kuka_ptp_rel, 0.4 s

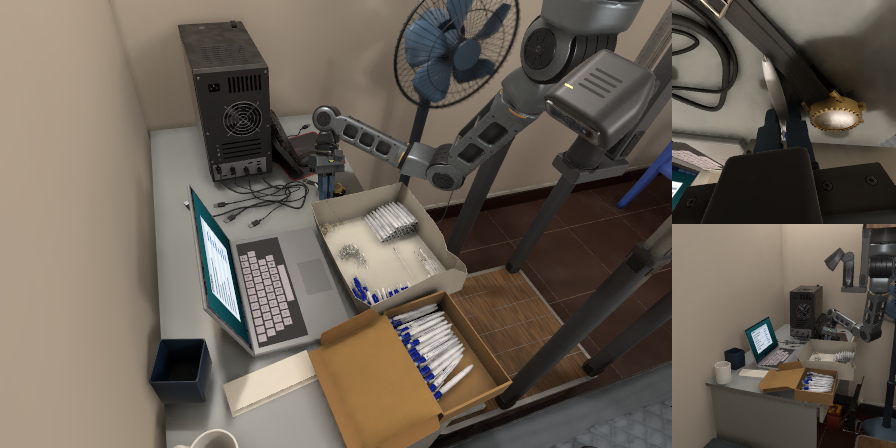R joints 88 17 -45 88 40 -113 44, 622 -287 19, 11 48 -87, -97 -15 -21, 11. Torso joints 443. Camera 945 542 823, -28 -64 -72, -94 32 8

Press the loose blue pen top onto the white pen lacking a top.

PTP_REL {A1 0.36, A2 -1.72, A3 -0.14, A4 1.96, A5 -1.02, A6 -0.63, A7 0.31}
GRIP(8.2)
